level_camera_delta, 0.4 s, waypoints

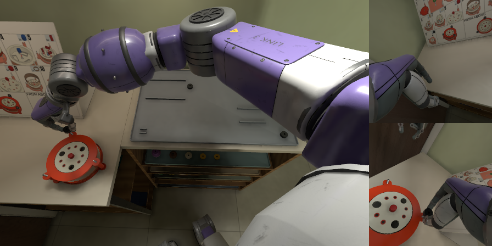R -352 447 244, -6 100 -1, -100 -6 -3, 9, tips 15 29 124, 16 59 125, 7 45 62, -10 44 55. L -568 401 38, 0 100 0, 63 0 -77, 22, tips 15 -21 124, 15 -72 125, 6 -43 74, -10 -40 66. Base. Head -29 60. Camera 534, 0 86 51, 100 0 0

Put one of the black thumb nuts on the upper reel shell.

R500506500500500499491t501515496i502486495m500500500r500500500 L500500500t500500500i500501500m500500500r500500500 B500500500 E500500
